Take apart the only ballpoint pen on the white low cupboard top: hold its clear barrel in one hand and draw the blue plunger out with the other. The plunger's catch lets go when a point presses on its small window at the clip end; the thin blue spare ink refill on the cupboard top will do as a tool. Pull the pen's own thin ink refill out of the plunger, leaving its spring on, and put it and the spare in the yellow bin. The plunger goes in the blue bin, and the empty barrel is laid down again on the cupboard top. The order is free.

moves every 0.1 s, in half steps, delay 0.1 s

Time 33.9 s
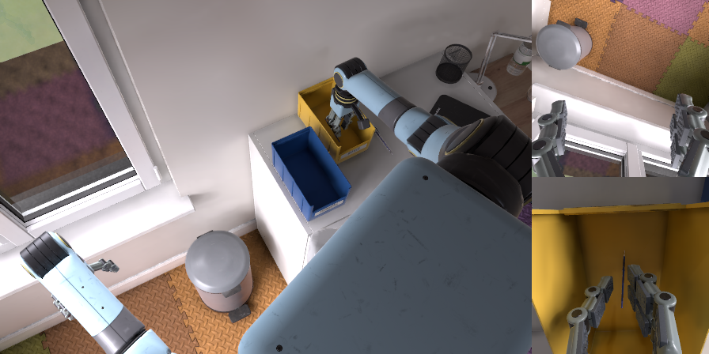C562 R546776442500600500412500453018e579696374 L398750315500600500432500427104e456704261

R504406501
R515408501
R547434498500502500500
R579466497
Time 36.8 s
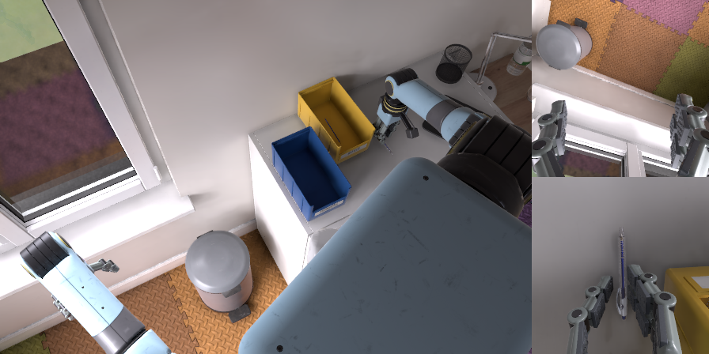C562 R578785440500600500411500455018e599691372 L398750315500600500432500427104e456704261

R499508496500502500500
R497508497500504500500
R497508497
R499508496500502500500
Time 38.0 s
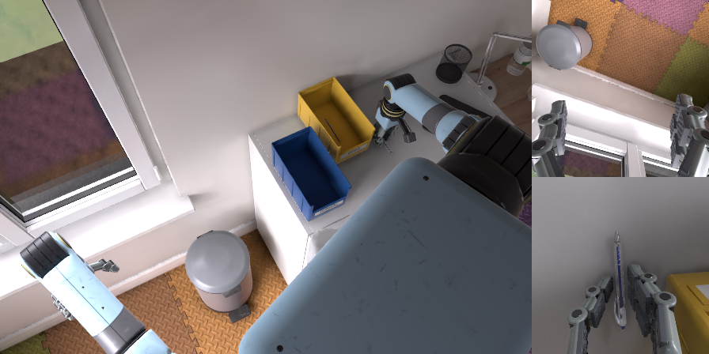C562 R578789439500600500410500457018e596693372 L398750315500600500432500427104e456704261

hold
hold
R500500500500500500494
hold
R500500500500500498482
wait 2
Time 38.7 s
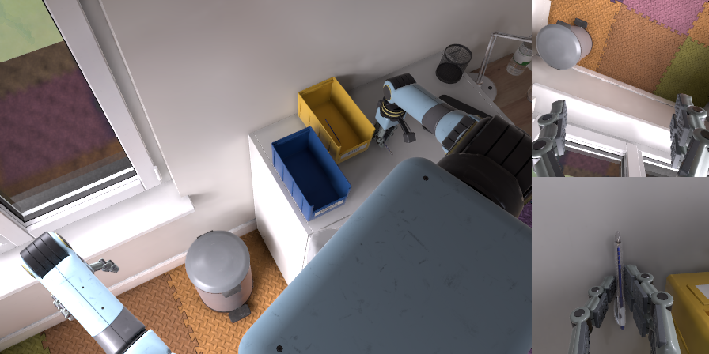C562 R578789439500600500410500457009e596693372 L398750315500600500432500427104e456704261

R502502500
R502504500
hold
hold
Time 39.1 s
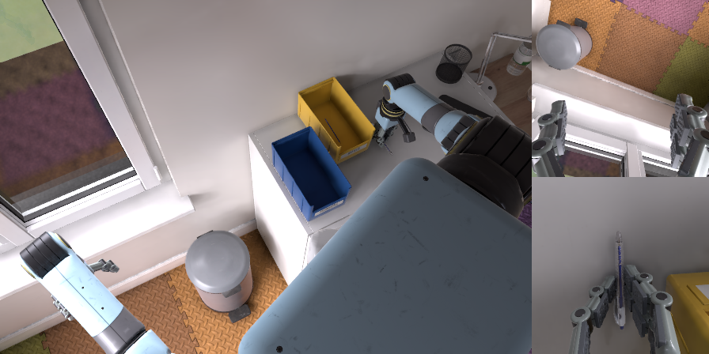C562 R578789439500600500410500457008e595693372 L398750315500600500432500427104e456704261

hold
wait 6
R502488500 L503500503502500498460
R504470501 L508502506501502496460
R510446506 L513504511503504493460
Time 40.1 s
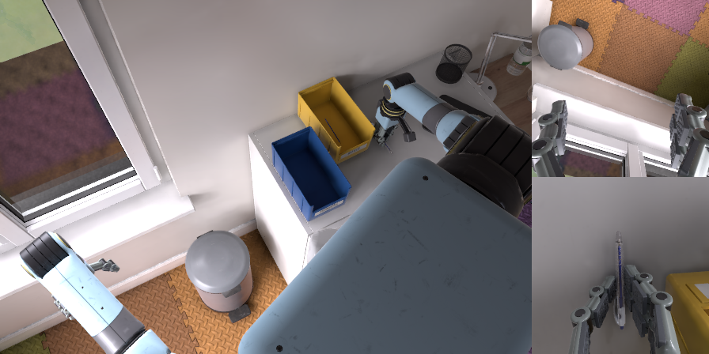C562 R578787439501600500410501457008e596693371 L399750315501600501432501427100e456704261

R515432503500498498500 L516506517506504488460
R517444494496482491500 L521508522507504484460
R518468482492466481500 L527512527508506482460
R521486475488456476500 L532512534509508477470
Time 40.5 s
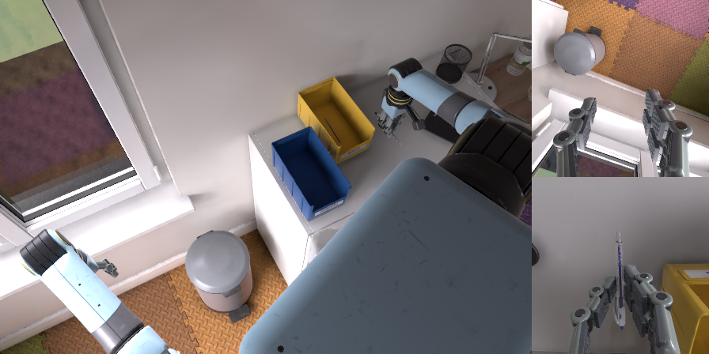C562 R581775439506600499414504449008e606687371 L403752319511599504430511429047e455703263

R522496472488452474500 L537510537511508475500
R521500473490452472500 L539508538513508475500
R521498473490452472500 L541506536512508473500
R518496469488452472500 L541500536512506473500
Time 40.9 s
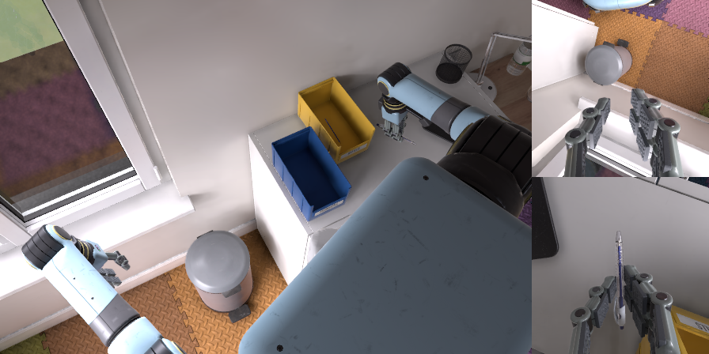C562 R586775433527596497440514422008e605690369 L411755327530595511429529436024e452700266

R513494468488452472500 L543498535512506473500
R507490468487452470500 L543494535512504473500
R503486467487454470500 L543492535514504470500
R498482462485454471500 L540488534514504470500
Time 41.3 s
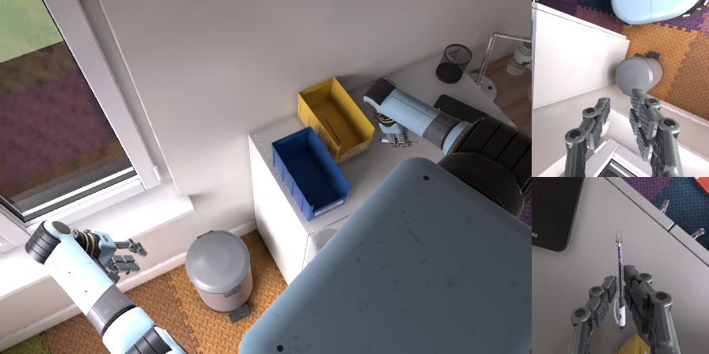C562 R588773426547588503475516404008e604695364 L421754335549585517435549442024e449697270

R490480455485454471500 L540484532512502473500
R475476442486454472500 L540480532512500473500
R461476427485454477500 L538478532514500472500
R443478410486460485500 L536476531514500472500
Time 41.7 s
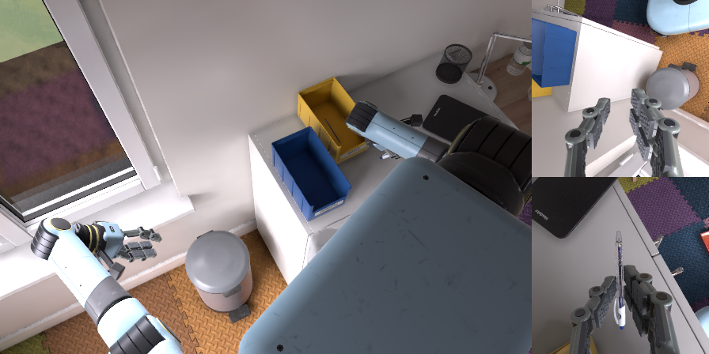C562 R584768415562577513513507401008e602701353 L430750343567571524447567448024e447693274

R428482399487468495500 L535474529512500473500
R421488395487478507500 L530474526511498475500
R417496396486486518500 L526476523512498479500
R410502399483492526500 L522484518509498484500
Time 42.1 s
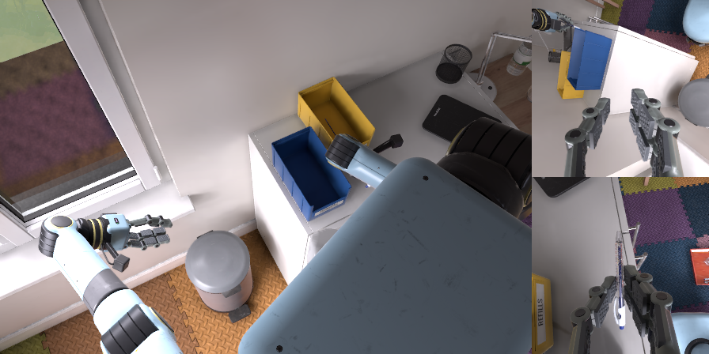C562 R569765394559578520534498406008e597709333 L437745349579554530462581455024e444689278

R401504405480498531500 L522492514504498489500
R392508412477500534500 L519500510503500493500
R385510419473500537500 L518504508
R379510429470500540500 L516506509
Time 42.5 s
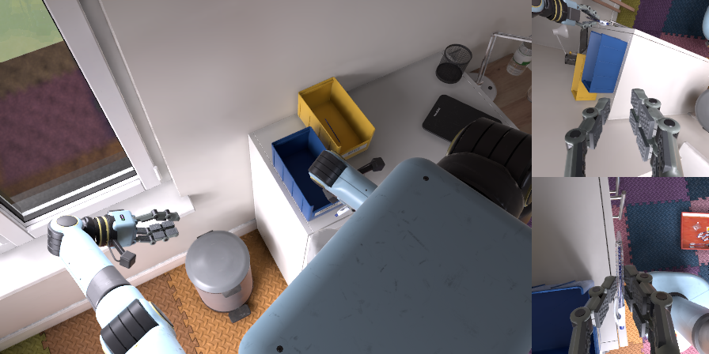C562 R548765374540591509538492408008e587712317 L441744352582547532469585457024e444687280

R373508438468500540500 L518508506
R368506450466498540500 L518508506
R364502461466498540500 L516508507
R362496472468498538500 L516508507
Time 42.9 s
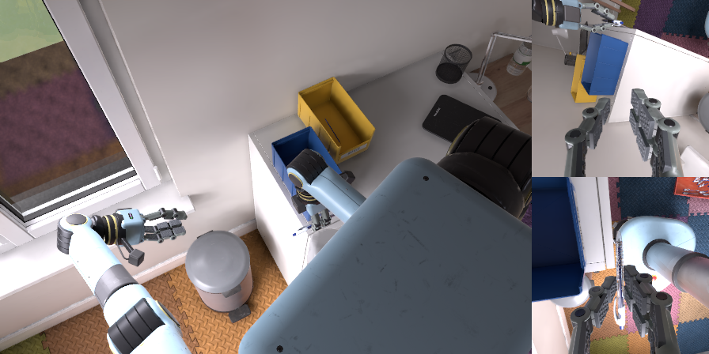C562 R521767362513598487543482412008e573714314 L445746353582547532469585457024e446688280

R361490482470498538500 L518510506
R362482496471502537500 L516510507
R366476508473508537500 L516508507
R378474515478512532500 L516508507
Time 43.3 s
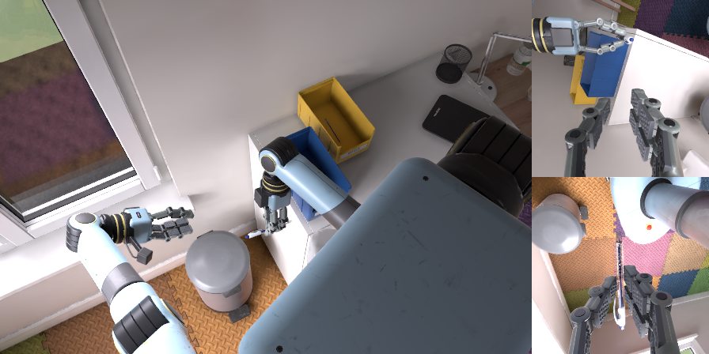C562 R492764359489593466549476417008e559714323 L448748355582547532468585457024e448689281

R398474519483512526500 L517510504
R426478517490510521500 L515506503
R454484512493508514500 L511504502
R477492505495506507500
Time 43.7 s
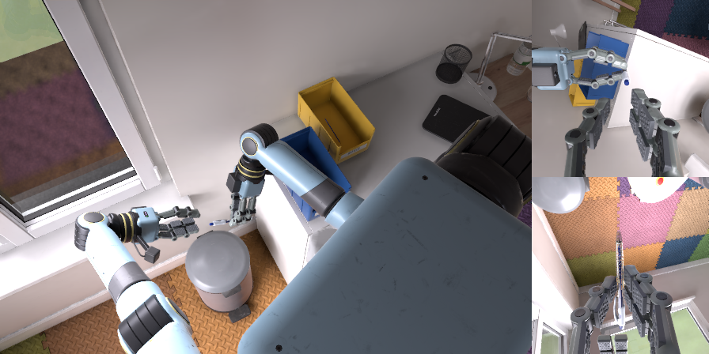C562 R473760363471586458548475416008e549712332 L452750356582547532468585457024e450689282

hold
hold
hold
L500500500500500500494
L502502502
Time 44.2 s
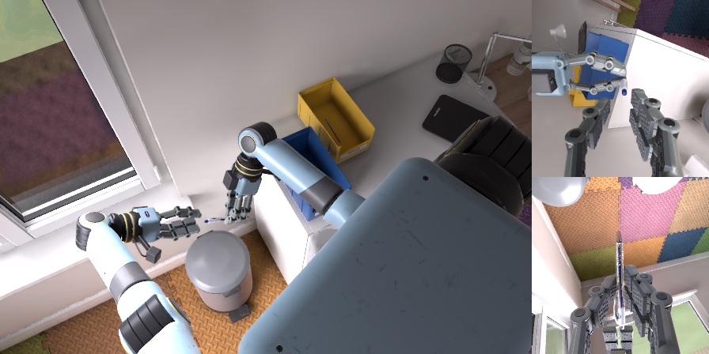C562 R471759363469585457547475415008e548711334 L452750356582547532468585457024e450690282

R500498500 L504506501
L506508501
L506508501500500500495
L506506501
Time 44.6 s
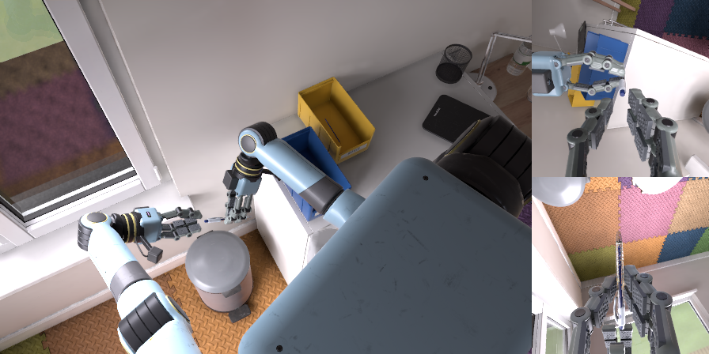C562 R471759363469585457547475415008e548711334 L453751356582547532469585457018e450689282

L507506503
L509506502
L509504502
L509504502
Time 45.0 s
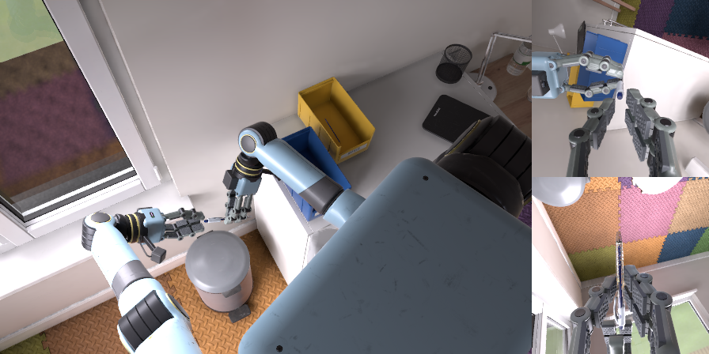C562 R471759363469585457547475415008e548711334 L454752357582547532469585457013e450688283

L509504502
L509504504
L509504504
hold
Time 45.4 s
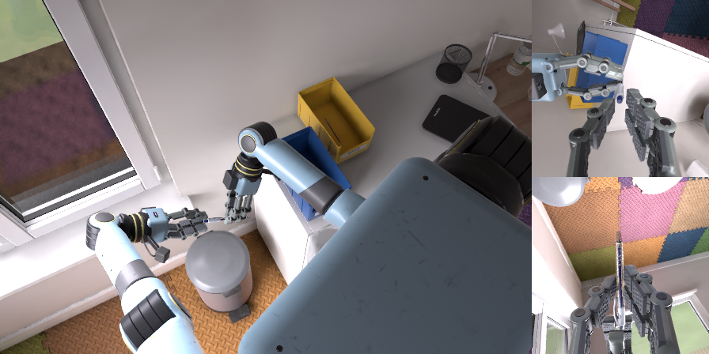C562 R471759363469585457547475415008e548711334 L456754358582547532469585457013e451688284

hold
L500500498500500500496
hold
hold
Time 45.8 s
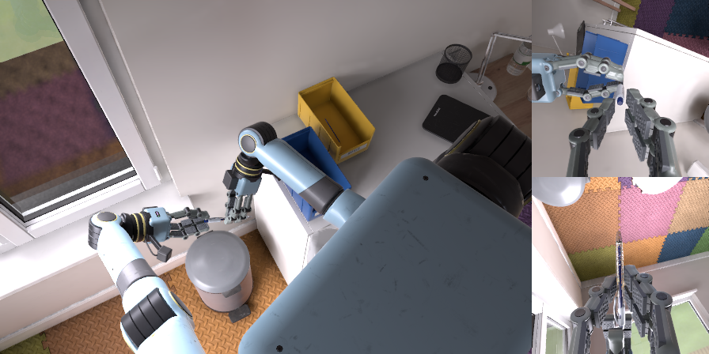C562 R471759363469585457547475415008e548711334 L457754358582547532469585457012e451688284

hold
L500498500500500500491
hold
hold
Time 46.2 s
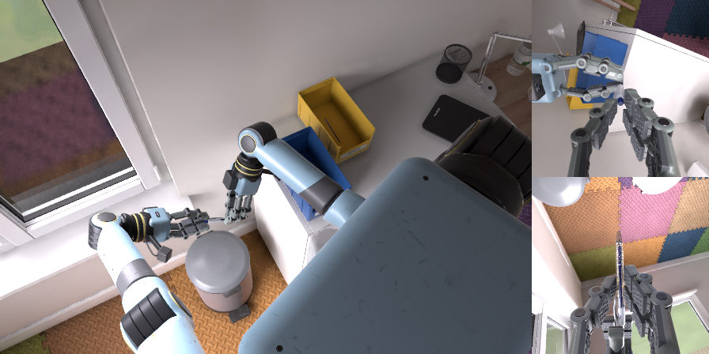C562 R471759363469585457547475415008e548711334 L457754358583547532469585457007e451688284

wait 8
L498498498
hold
L495498497
L493496497
L491494496
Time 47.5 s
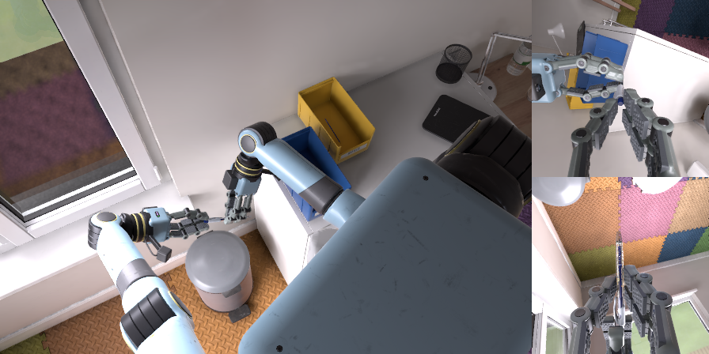C562 R471759363469585457547475415008e548711334 L456754358583547532469585457006e451688284

L491494496
hold
hold
L500500500
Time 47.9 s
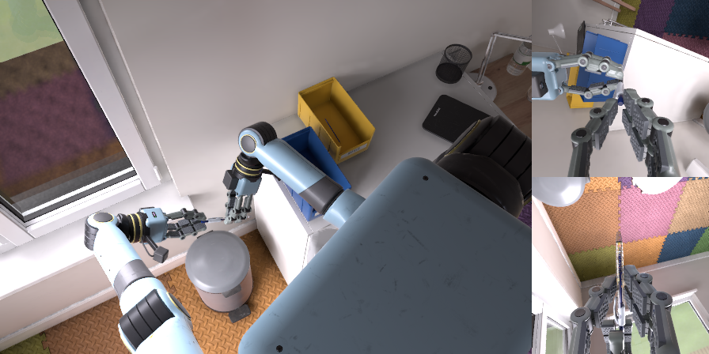C562 R471759363469585457547475415008e548711334 L455753357583547532469585457006e450688284

hold
hold
L488492494
L473484490
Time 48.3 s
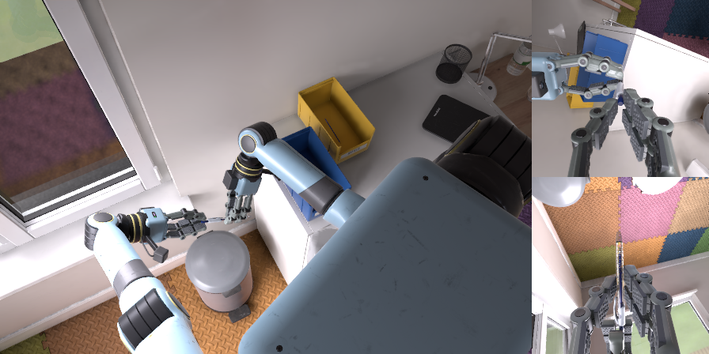C562 R471759363469585457547475415008e548711334 L455753357583546532469585457006e450688284

L460476484
L449470481
L446468479
L446470479
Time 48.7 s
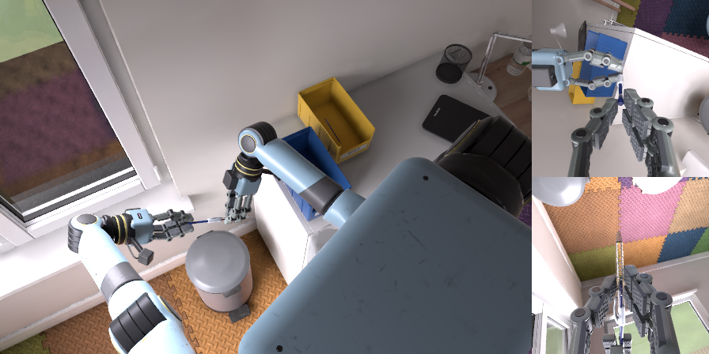C562 R471759363469585457547475415008e548711334 L447748354582547532469585457006e446687282

L446468479
L446468479
L455474483
L468482487
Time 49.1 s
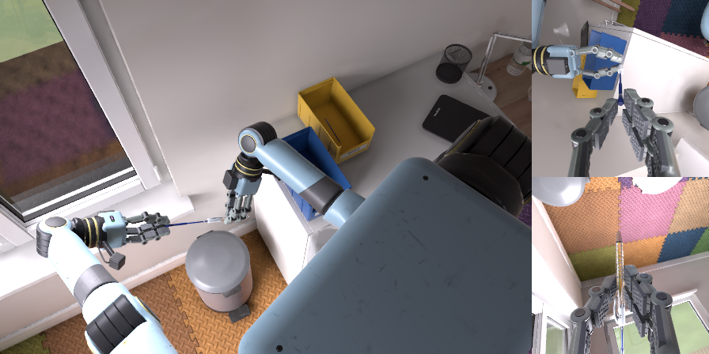C562 R471759363469585457547475415008e548711334 L435742350582547532469585457006e439682280

L484490493
hold
hold
hold
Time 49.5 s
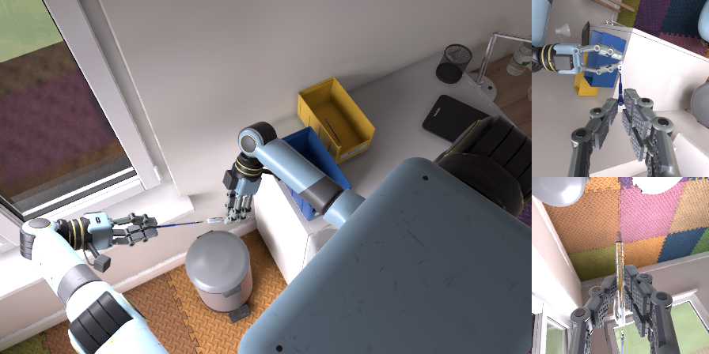C562 R471759363469585457547475415008e548711334 L430739348583547532469585457006e435679280

hold
R515498501498502498500
R534498505495504497500
R561498509490506494500
R584498508483508489500
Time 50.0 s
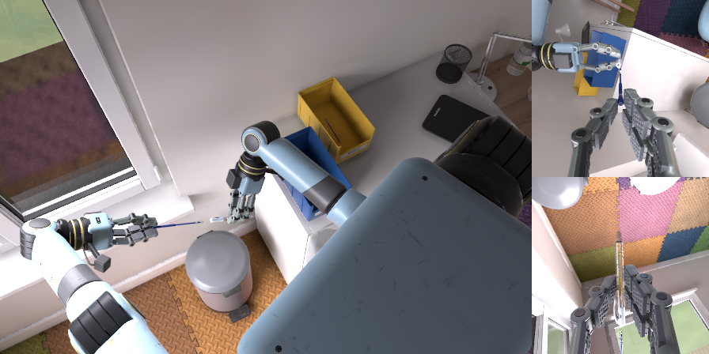C562 R474759364469585457545473415008e551712334 L430740348583547532469585457006e435679281

R608498504480510484500
R623498499477510481500
R630500493476510477500
R631504491479510472500
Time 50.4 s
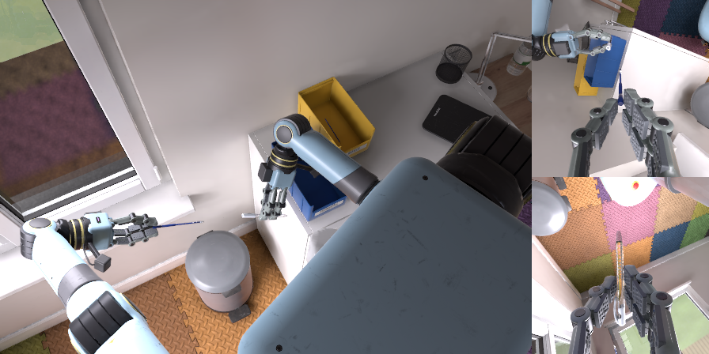C562 R496758365474581447536457417008e569712340 L430740348583547532469585457006e435679281

R632508493482512467500
R633514497484512465500
R630518505487516460500
R629522516492518457500
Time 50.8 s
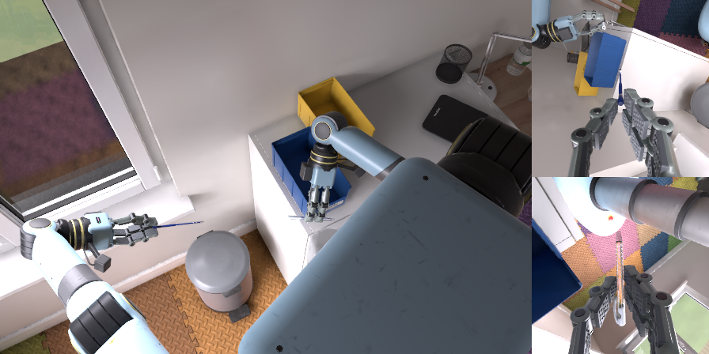C562 R524760363487578438517440421008e590708345 L430739348583547532469585457006e435679281

R625526527498520455500
R621528538504522454500
R616530552512524454500
R611528563519526455500
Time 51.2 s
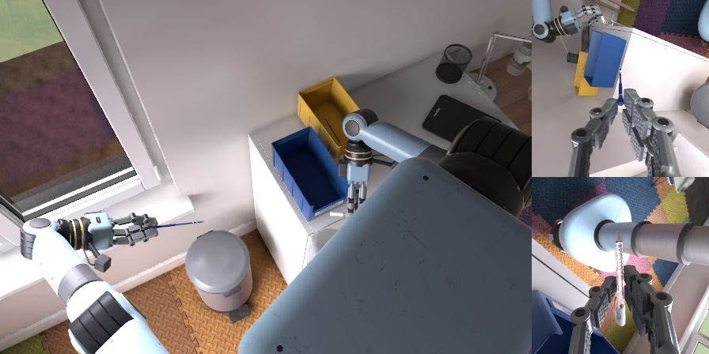C562 R551766369502578437484438423008e605701350 L430739348583547532469585457006e435679281

R603526575523528458500
R594526588529528463500
R582524598534530468500
R569520607539534473500
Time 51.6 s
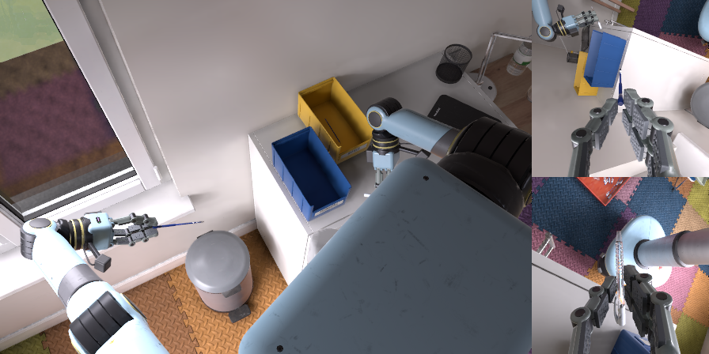C562 R574772385515584448451460423008e611694357 L430739348582547532469585457006e435679281

R551514618543536482500
R532510622547538491500
R512504624547540500500
R495500622547540508500
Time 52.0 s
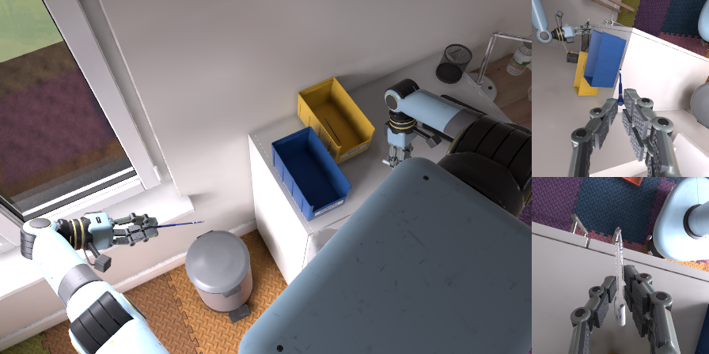C562 R585775409516594469427490433008e613688365 L430739348582547532469585457006e435679280

R480504611542536515500
R474514592536530516500
R473534555523518511500
R476550522512506506500
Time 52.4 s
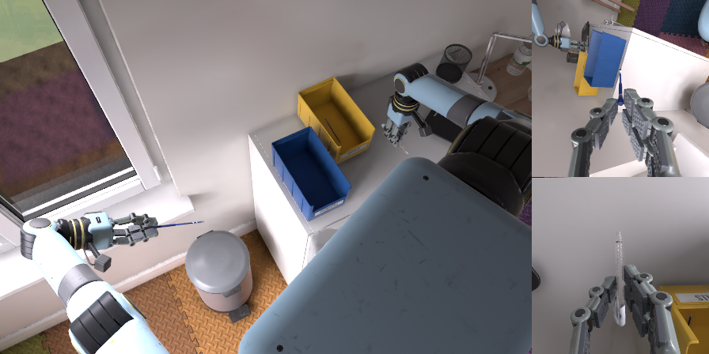C562 R583777433502600495411500454008e611686369 L430739348582547532469585457006e435679280

R482548504
R489536498502500500500
R494526499
R496522499500500500512
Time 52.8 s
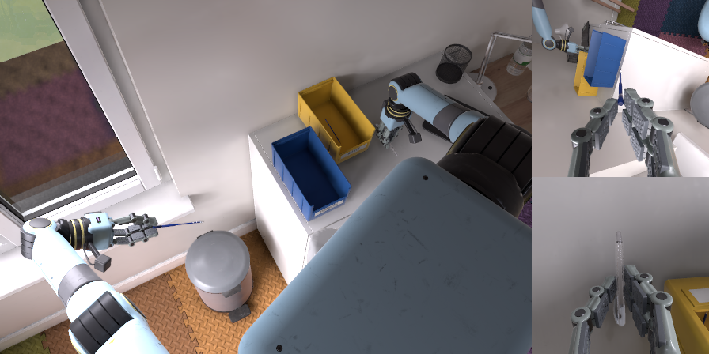C562 R580786436500600500410500457008e602691369 L430740348582547532469585457006e435679280

R498512498
hold
hold
hold
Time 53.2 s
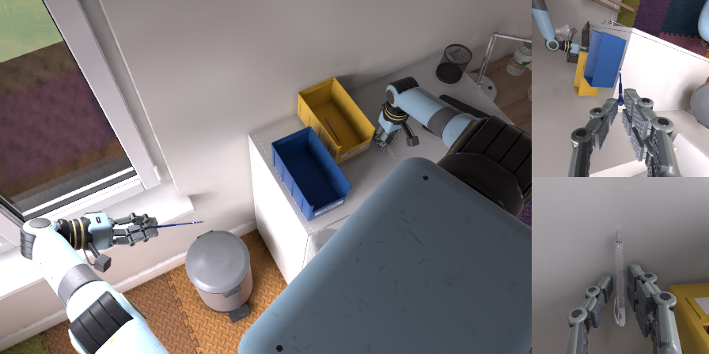C562 R580789436500600500410500457019e600693369 L430740348583547532469585457006e435679281

hold
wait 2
R500486500 L504500501506500499500
R500468500 L511502504510502500500
R507444505 L518506506515502501500
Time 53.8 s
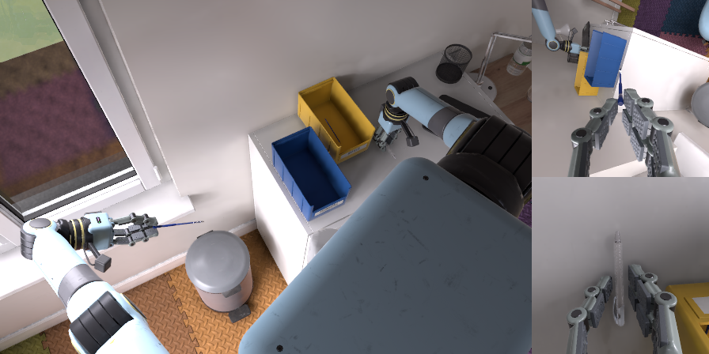C562 R579788436500600500410500457020e601692369 L430740349583546533469586459006e436679280

R512430499498498500503 L522506507518504500500
R512434464482492502503 L524506507520504500500
R505444429466484504500 L525506509520504500500
R464450420463482517500 L525506509520504500500
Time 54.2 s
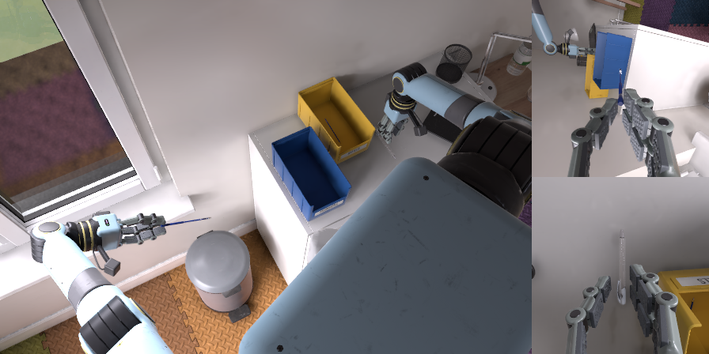C562 R581775433500600495411498455023e612685370 L435741350584542536468590471006e439683279

R418452428467486528500 L525508509520502500500
R392452440473494535500 L523508509522502499500
R380452451478500540500 L523506509523502501500
R376454460480508539500 L522504507521502501500
